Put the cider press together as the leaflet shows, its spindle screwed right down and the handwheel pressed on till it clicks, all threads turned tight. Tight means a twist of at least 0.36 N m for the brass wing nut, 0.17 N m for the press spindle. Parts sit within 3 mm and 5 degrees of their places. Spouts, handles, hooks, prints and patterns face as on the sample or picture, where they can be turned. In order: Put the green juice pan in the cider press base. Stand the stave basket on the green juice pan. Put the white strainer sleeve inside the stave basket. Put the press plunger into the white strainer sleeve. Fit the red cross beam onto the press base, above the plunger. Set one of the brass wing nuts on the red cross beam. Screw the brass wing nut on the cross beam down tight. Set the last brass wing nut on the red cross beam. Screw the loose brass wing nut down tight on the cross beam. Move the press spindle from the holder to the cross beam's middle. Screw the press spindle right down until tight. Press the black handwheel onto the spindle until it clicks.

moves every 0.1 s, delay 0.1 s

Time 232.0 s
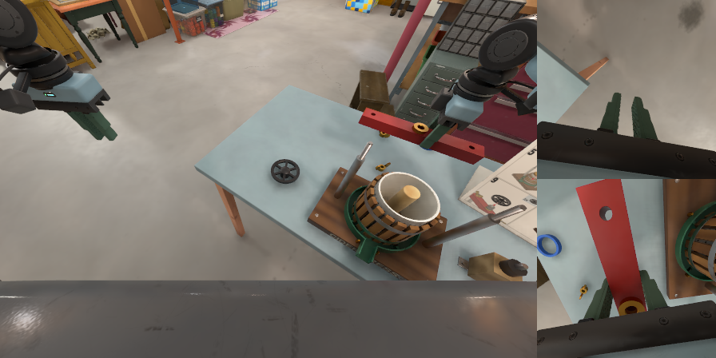C556 R597583335500600500447501415039e628531266 L407573328500600500400500508018e367516261 E500556

R479464461500502501500e511488480
R479466460
R479465461499501501500
R478466460
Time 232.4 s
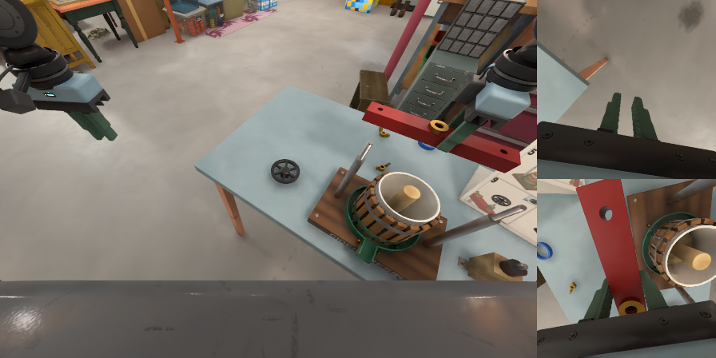C556 R589568318500600501445500416039e633526257 L407573327500600500400500508018e367516261 E500556

R478468459500502500500
R478471459
R478478460499501501500e503492491
R480487464e503492491
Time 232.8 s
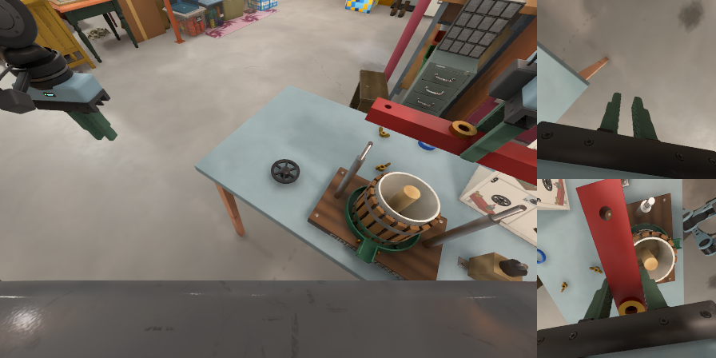C556 R580555301500600501443501418039e635523252 L407573328500600500400500508018e367516261 E500556

R486501475
R492512486
R497511494
R499503499
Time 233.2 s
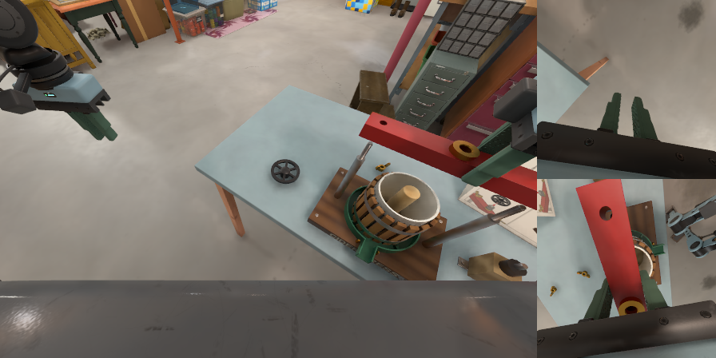C556 R575557291500600499443500418039e636522249 L407573328500600500400500508018e367516261 E500556

hold
hold
R500503500
R500507500
R500509500
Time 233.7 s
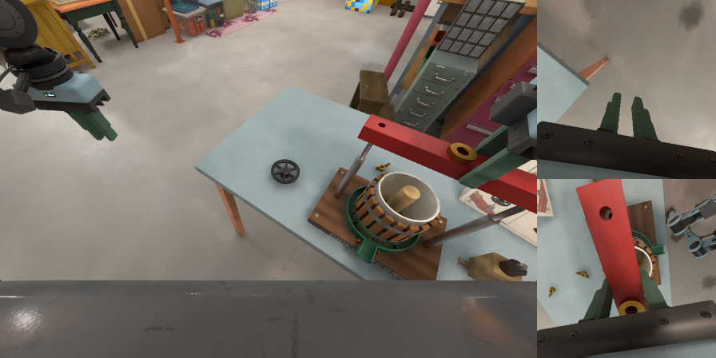C556 R575558291500600499443499418039e636523249 L407573328500600500400500508018e367516261 E500556

R499509501
R499509501
R500509500
R501513500
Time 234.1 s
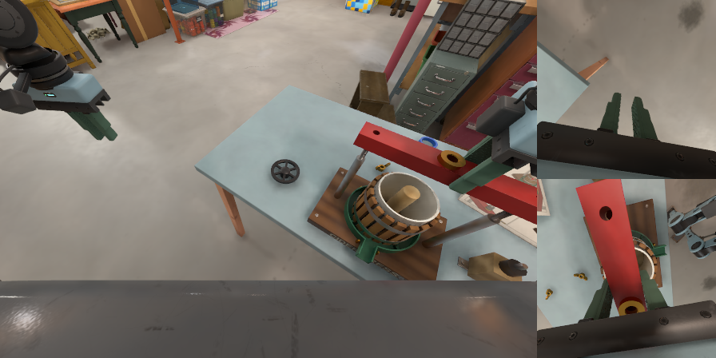C556 R574562291500600499443499418039e637524249 L407573328500600500400500508018e367516261 E500556

R500517500
R500516499
R500511500
R500508500
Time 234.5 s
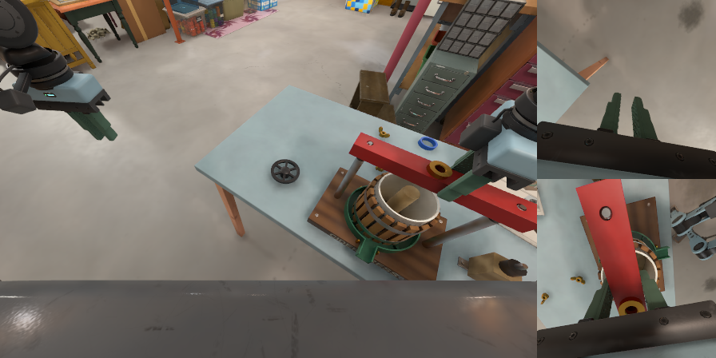C556 R574569291500600499443499418039e637527248 L407573328500600500400500508018e367516261 E500556

R500506500
R500503500
R499501500
hold
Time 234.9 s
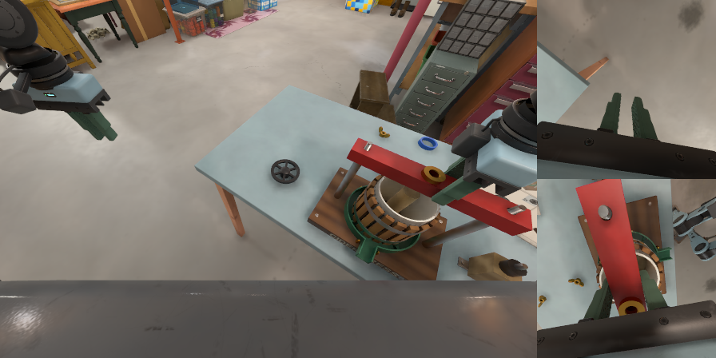C556 R575572291500600499443499418039e638528248 L407573328500600500400500508018e367516261 E500556

hold
R500501500500500500524
hold
hold
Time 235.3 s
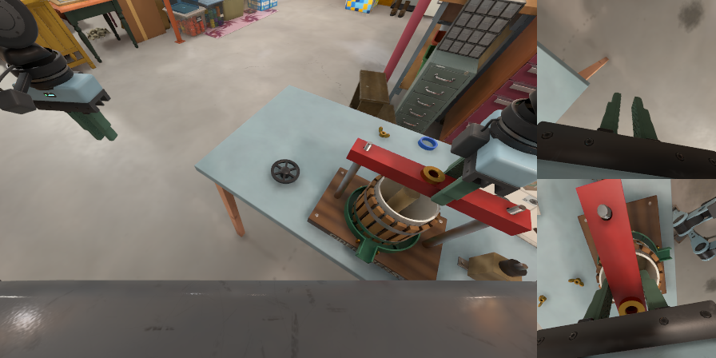C556 R574572291500600499443499418046e638528248 L407573328500600500400500508018e367516261 E500556

hold
R500498500
R500488500
R500476500
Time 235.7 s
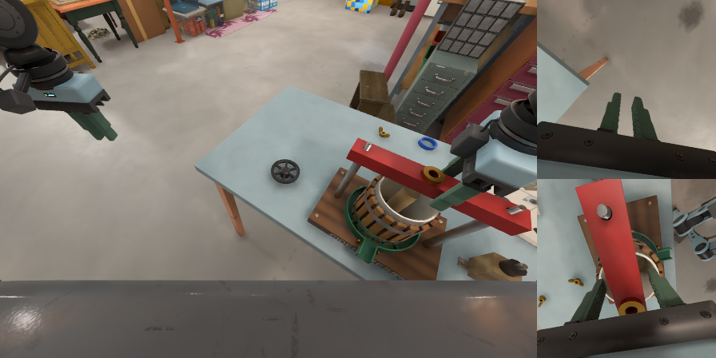C556 R574572291500600499443499418063e638528248 L407573328500600500400500508018e367516261 E500556

R500466502500498500500e496486504
R501462506500496500500e495482505
R504470515500493500500e494488509
R508483525500491500500e493494512
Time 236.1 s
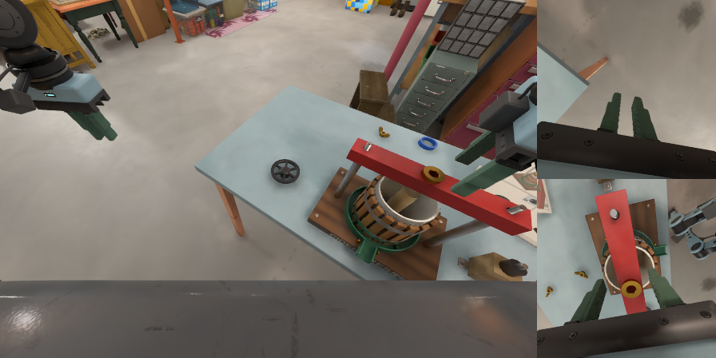C556 R575558292500600500445500416063e636523249 L407573328500600500400500508018e367516261 E500556

R511501536500488500500
R513514544500484500500
R513524546500482499500
R513530545501480499500
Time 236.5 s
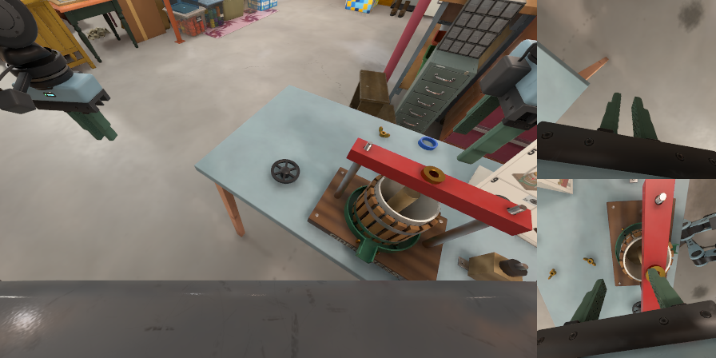C556 R579557307499600499462499408063e633522256 L407573327500600500400500508018e367516261 E500556

R512535543501479500500e491508517
R512538541501479500500
R511542537501479500500
R510546532501479500500
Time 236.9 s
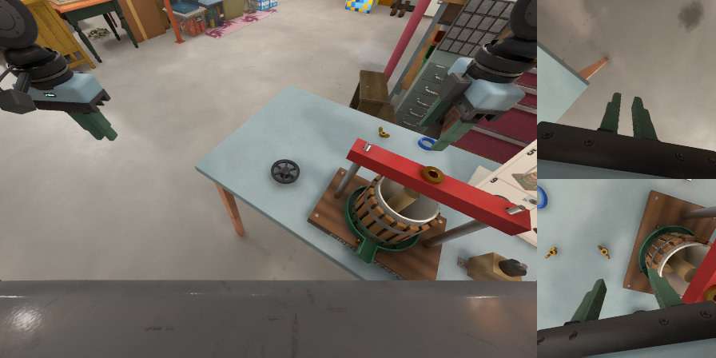C556 R584571326500600499491499400063e629526264 L407573328500600500400500508018e367516261 E500556

R508549527501481500500
R506551521501483500500
R504547514501486500500e493515510
R502540508501490500500
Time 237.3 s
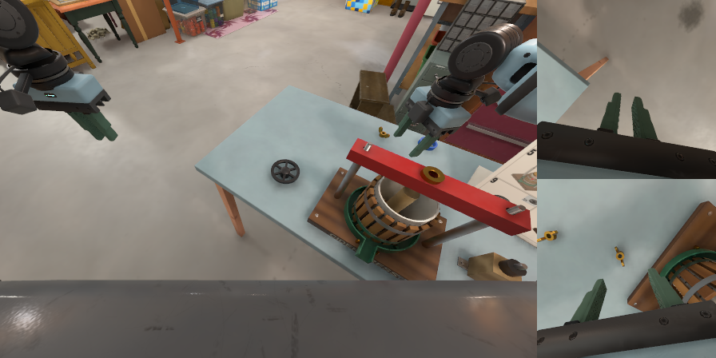C556 R587592338499600500520500402063e625535270 L407573328500600500400500508018e367516261 E500556

R501531504501494500500
R500524501
R500514500
hold
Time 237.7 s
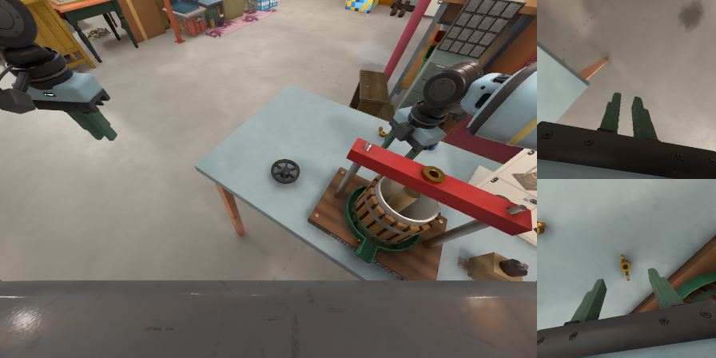C556 R588606340499600500530500405063e623539272 L407573327500600500400500508018e367516261 E500556

hold
hold
R500510501500500499475
R499521502500499499500
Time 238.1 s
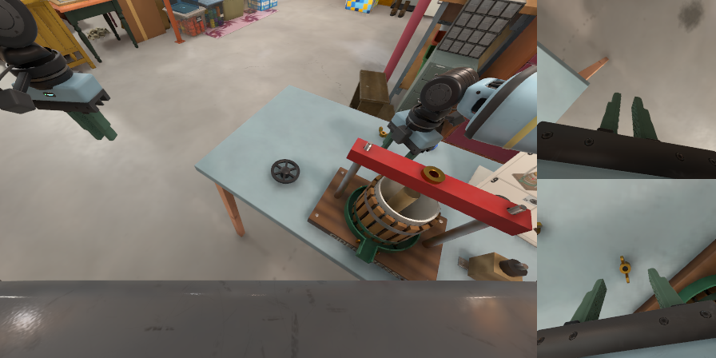C556 R588607340499600501530501405062e623540272 L407573328500600500400500508018e367516261 E500556

R499524502
R500521501
R500518500
R500514500
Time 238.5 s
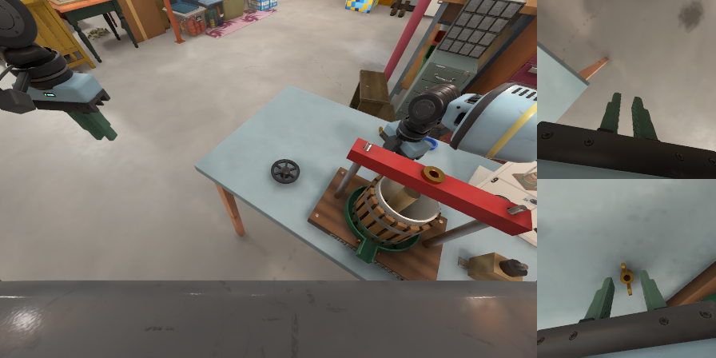C556 R588617341500600500531500405038e622544273 L407573327500600500400500508018e367516261 E500556

R500507500
hold
R500500500
hold
R500500500500500500462
hold
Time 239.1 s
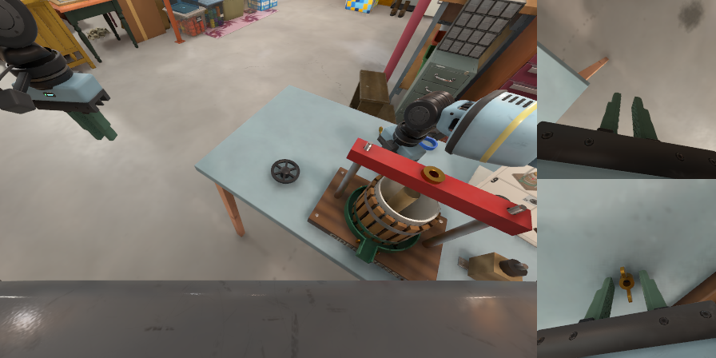C556 R588620341500600500531500405038e621545273 L407573328500600500400500508018e367516261 E500556

hold
hold
hold
hold
R499487500500501500500e501491500
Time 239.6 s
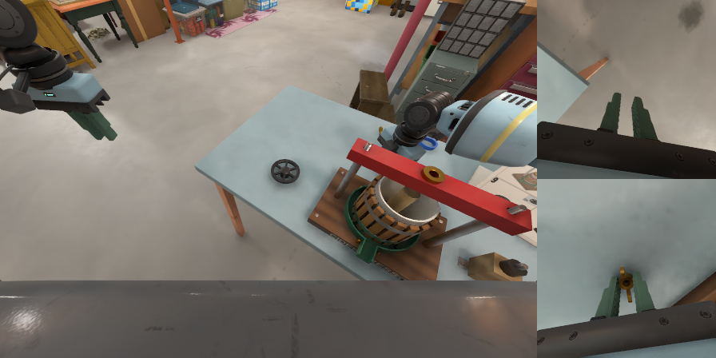C556 R587620341500600500531500405020e621545273 L407573327500600500400500508018e367516261 E500556

R498474499500502500500
R494461496500503500500
R489455492499505500500
R483451490499506500500
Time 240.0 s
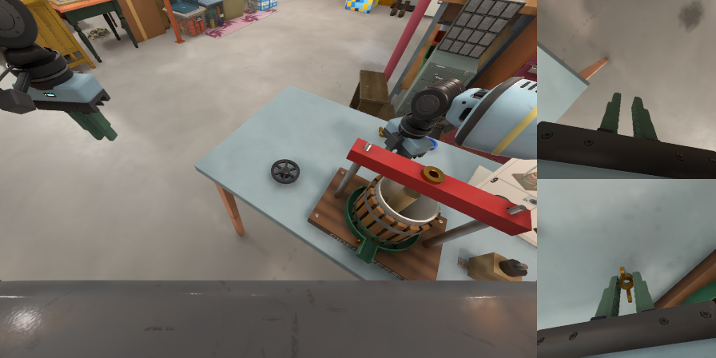C556 R586610340500600500528500404019e622541272 L407573328500600500400500508018e367516261 E500556

R480453487500507500500e501480499
R478454485500508501500e501479498
R476455484499508501500
R475457484499508500500
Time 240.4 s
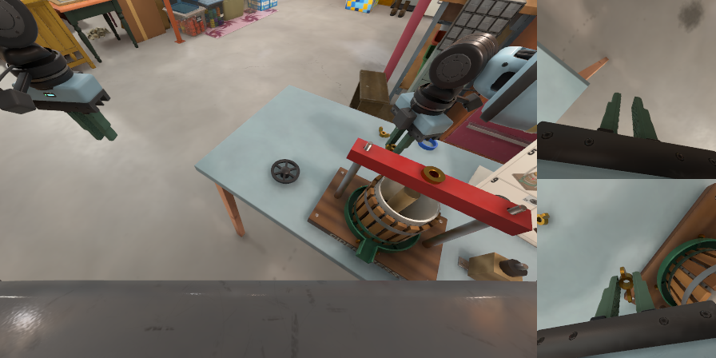C556 R578589334500600500518500402019e624532271 L407573328500600500400500508018e367516261 E500556

R473458483500508500500
R472459482500508500500
R472459481499508500500e491479505
R470460481499508501500e489478506
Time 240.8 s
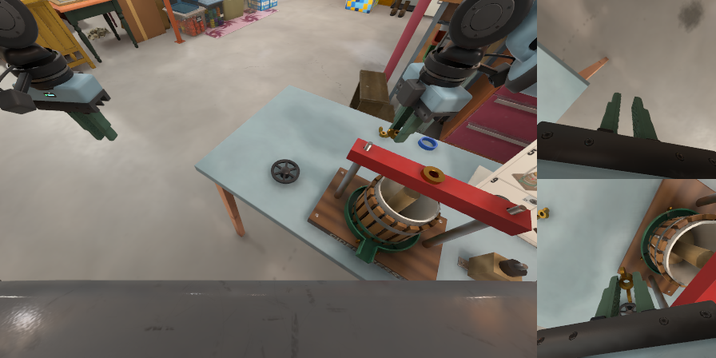C556 R567570327500600500506500400019e622525272 L407573328500600500400500508018e367516261 E500556

R469462480500508501500e488479506
R469468480500506500500e486480507
R469475480499505500500
R474490483499504501500
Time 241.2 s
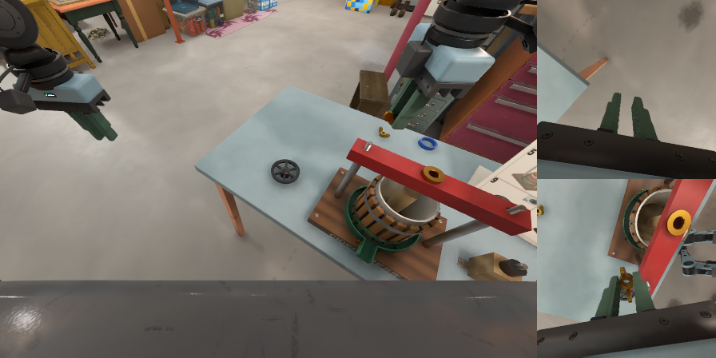C556 R554554318500600500494500400019e616516275 L407573328500600500400500508018e367516261 E500556

R481506487500503500500
R489517493500502500500
R495520497
R499514499
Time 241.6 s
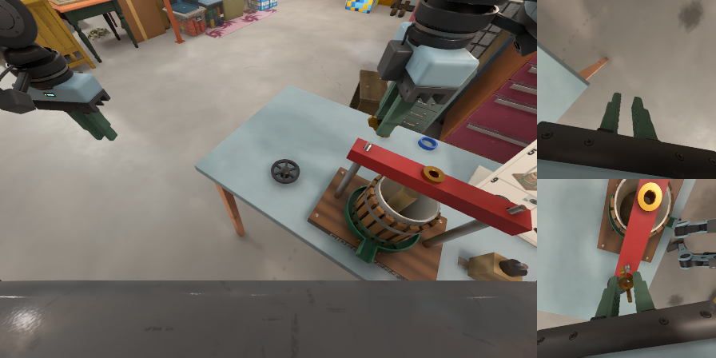C556 R545555312500600500489500401019e613515278 L407573328500600500400500508018e367516261 E500556

hold
hold
hold
R501504500500500499500
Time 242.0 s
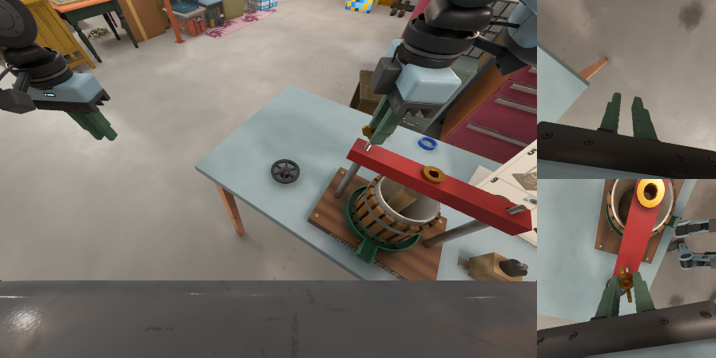C556 R545558312500600499489499401019e613516278 L407573328500600500400500508018e367516261 E500556

R501507500
R501509500500501499500
R501509500
R500510500
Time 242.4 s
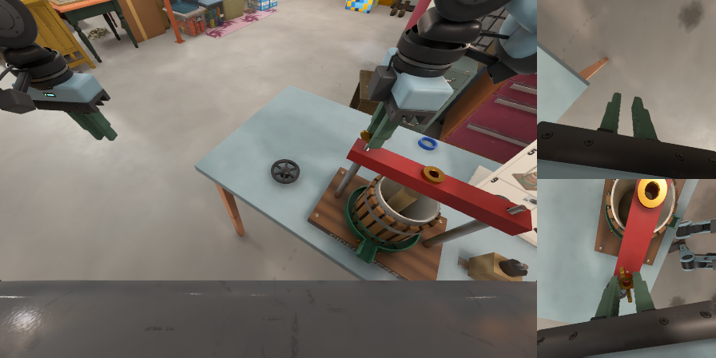C556 R545561312501600499488500401019e613517278 L407573328500600500400500508018e367516261 E500556

R500508500500503500500
R500505500500519500500e501496498
R500502500500536500500e499492498
R500501500500545500500
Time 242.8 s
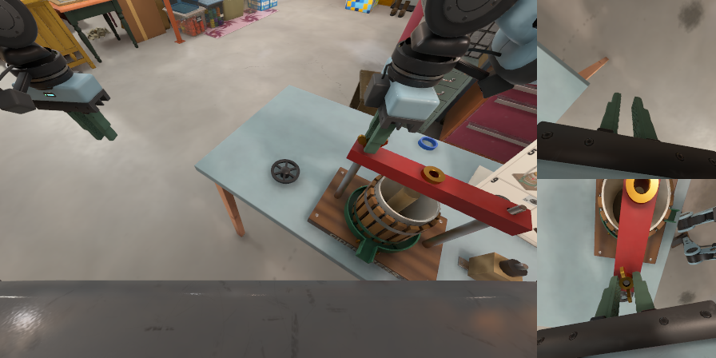C556 R545564312501600499469500405020e614518278 L407573327500600500400500508018e367516261 E500556

R500501500500546500500
R500501500500546500500
R500501500500543500500e500494498
R500501500500527500500
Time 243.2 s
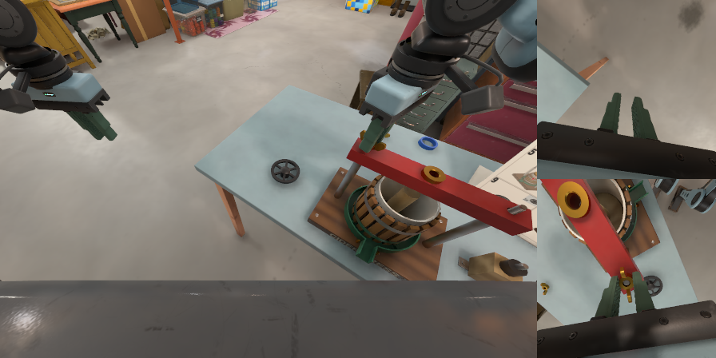C556 R545564311500600499416499446019e614516277 L407573327500600500400500508018e367516261 E500556

R500501500500510500500
hold
hold
R500501500500500500526
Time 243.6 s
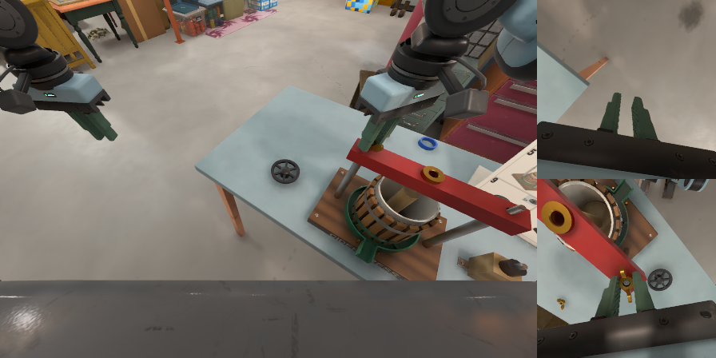C556 R545564311500600499408499461019e614515277 L407573328500600500400500508018e367516261 E500556

hold
hold
hold
R500499500
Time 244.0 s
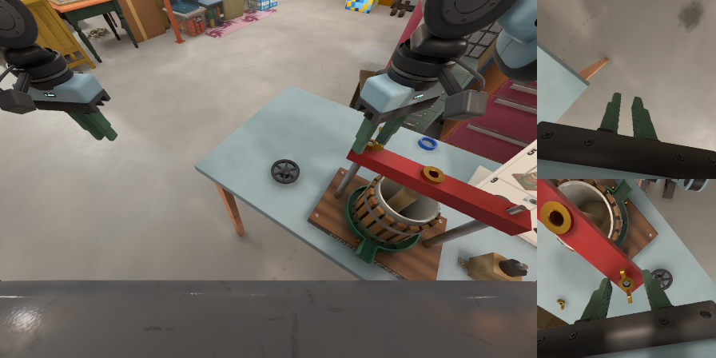C556 R545564311500600498408499461045e614515277 L407573328500600500400500508018e367516261 E500556

R503494502501499500500
R506489505
R503491513501498500500
R500497521500495500500
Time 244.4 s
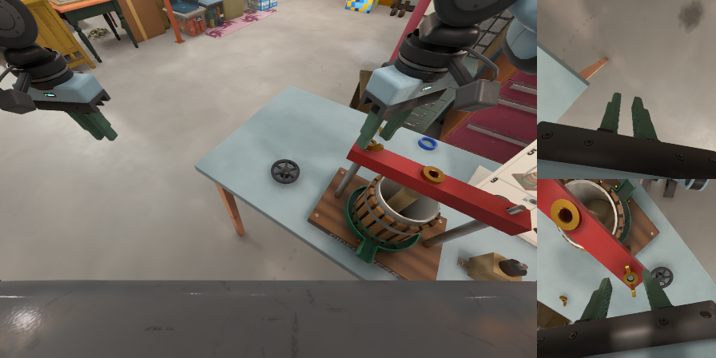C556 R547561313500600500408500460045e614514276 L407573328500600500400500508018e367516261 E500556

R505501521500494500500
R513501516500494500500
R519500506500494500500
R521500497500495500500
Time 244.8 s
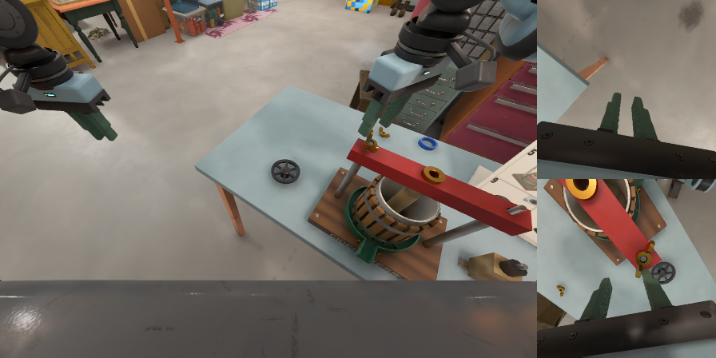C556 R550561321500600499412500452046e613515278 L407573328500600500400500508018e367516261 E500556

R518501487500495500500e517500484
R513501480500494500500
R504500477500494500500
R494499479500494500500
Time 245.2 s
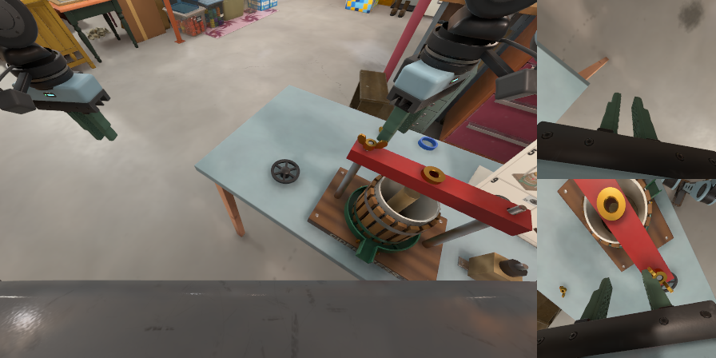C556 R556561315500600499417499445045e619516272 L407573328500600500400500508018e367516261 E500556

R485500487500494500500
R479500495500494500500
R477500505500494500500
R478500514500494500500
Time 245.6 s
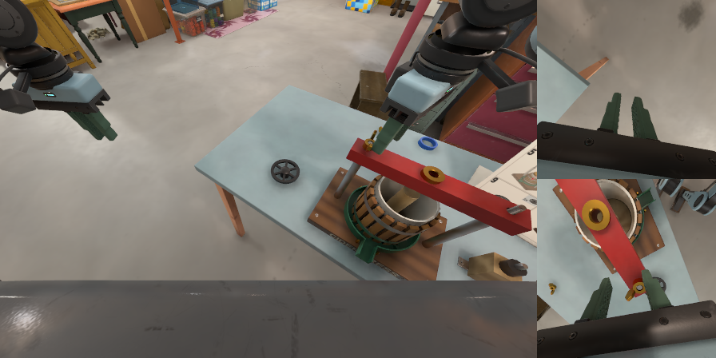C556 R550561310500600500422500438045e618516273 L407573328500600500400500508018e367516261 E500556

R484500521500494500500
R492501524500495500500
R503501522500495501500e495500504
R513500517500494501500
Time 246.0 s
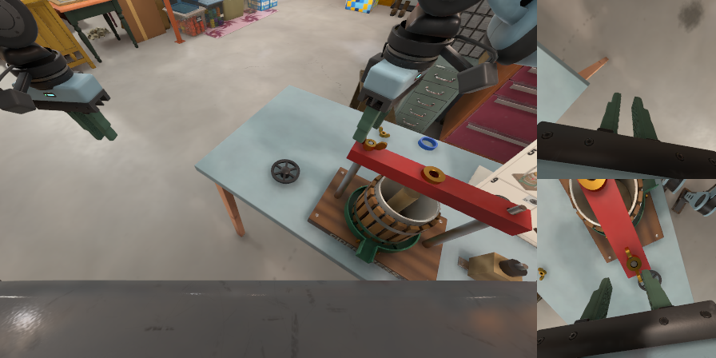C556 R544562319500600500428500431046e611516280 L407573327500600500400500508018e367516261 E500556

R520500508500494500500
R522500498500495500500
R520500488500495500500
R515500482500494499500
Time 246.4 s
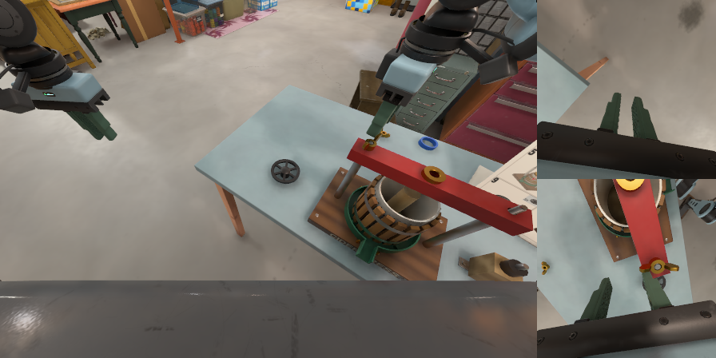C556 R552561321499600499434499425046e614516277 L407573327500600500400500508018e367516261 E500556

R506500479500494499500
R496500480500494500500
R486500486500494500500
R479500493500494500500e490494508
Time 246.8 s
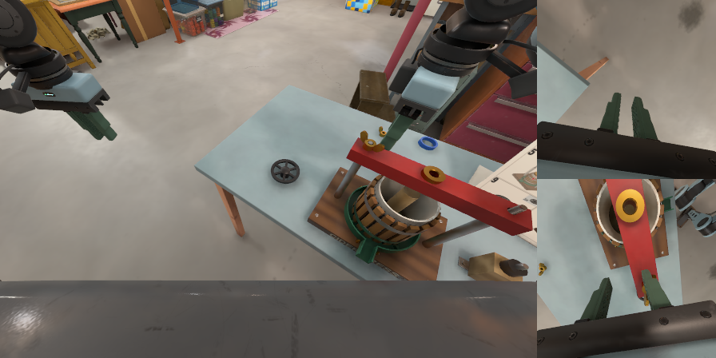C556 R554561313500600500441500419045e619518273 L407573327500600500400500508018e367516261 E500556

R475500502500494500500
R476500511500494500500
R482501518500494500500
R490501522500495501500
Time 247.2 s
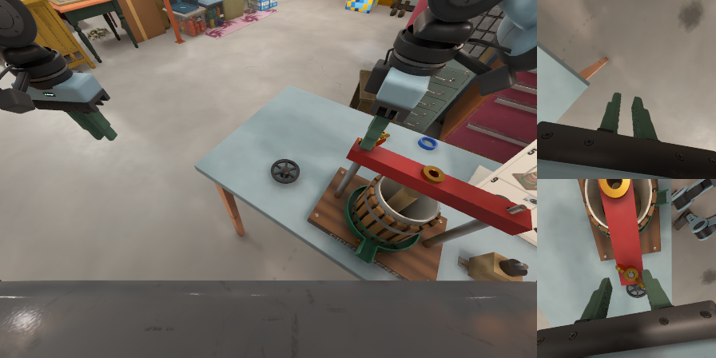C556 R544561315500600500449500414046e613516278 L407573327500600500400500508018e367516261 E500556

R501500521500495501500
R511500517500495500500
R519501509500494500500
R523501501500494500500
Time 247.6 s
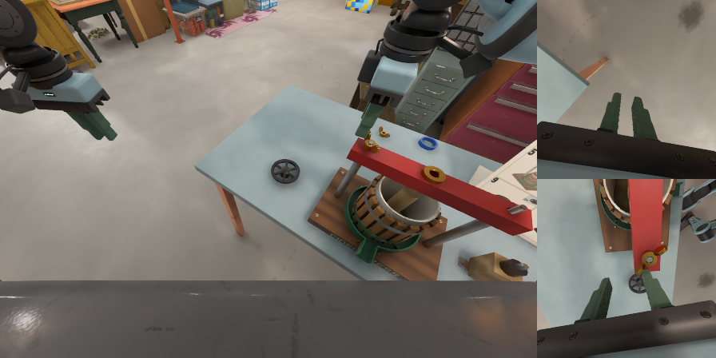C556 R545562323500600499456499410046e609517281 L407573327500600500400500508018e367516261 E500556

R522500491500494500500e518500485
R517500484500494500500
R508500480500494499500
R498500480500495499500
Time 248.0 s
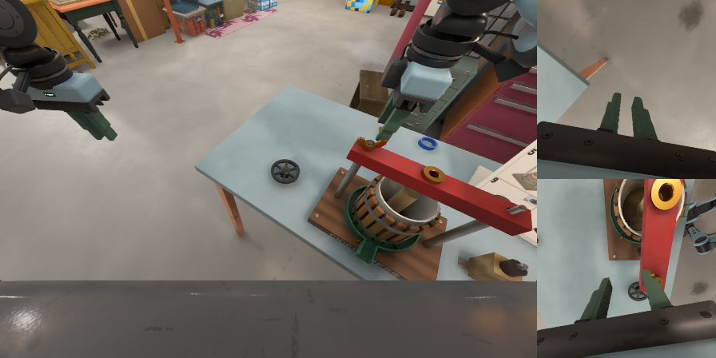C556 R553562319499600500464499407045e616518276 L407573328500600500400500508018e367516261 E500556

R487500485500494500500
R478500491500494500500
R474500499499494500500
R474500507499494500500
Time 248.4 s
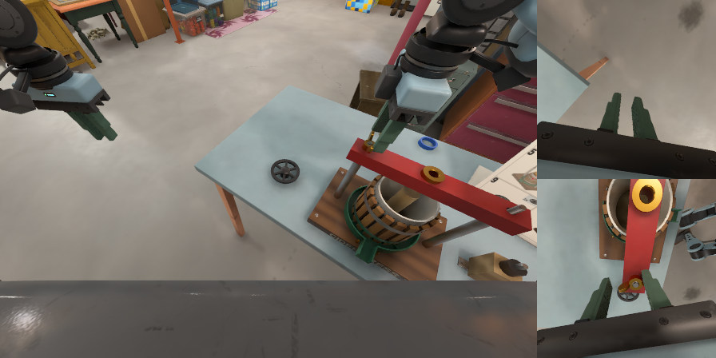C556 R547562313500600500472500404045e616518276 L407573328500600500400500508018e367516261 E500556

R480500515500494500500
R489501520500495500500e484497511
R501501520500495501500
R511500518501495501500
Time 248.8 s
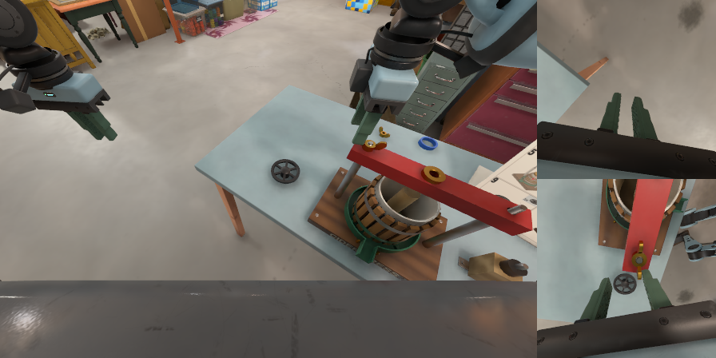C556 R540562320500600499480499402046e608517282 L407573327500600500400500508018e367516261 E500556

R519500511501494500500
R523500503500494500500
R522500494500494500500
R518501487500494500500
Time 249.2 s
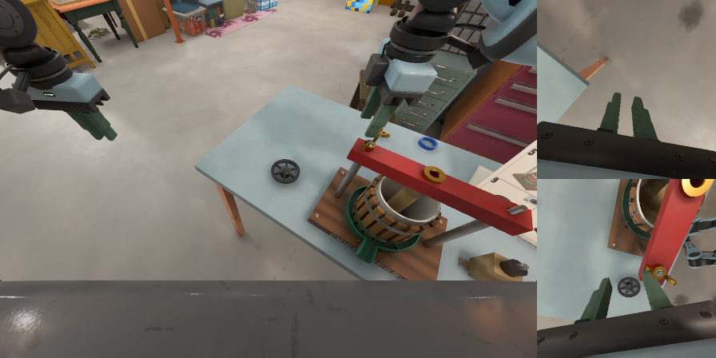C556 R548562323499600499489499401045e611518281 L407573327500600500400500508018e367516261 E500556

R509501481500494499500
R498500480500494499500
R487500483500494500500e498494500
R479500489500494500500e490494507
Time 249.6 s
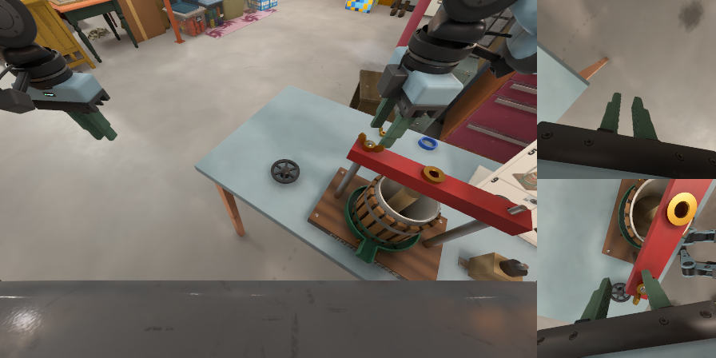C556 R550562316500600500498500400045e616519276 L407573327500600500400500508018e367516261 E500556

R475500497500495500500e483496513
R477500502499495500500
R494501497
R511504490
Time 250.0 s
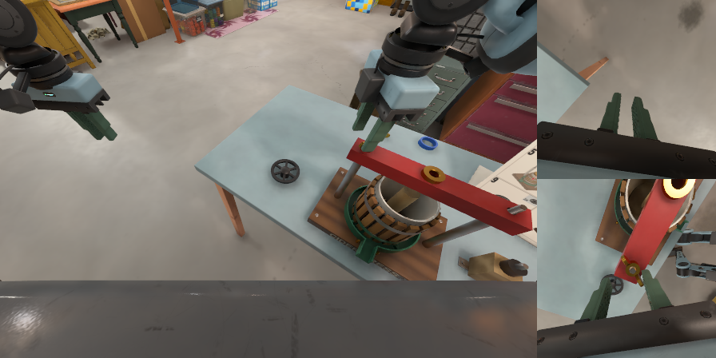C556 R541562314500600499506499400046e611517280 L407573327500600500400500508018e367516261 E500556

R513507491
R505508497
R500506501500500500500
hold
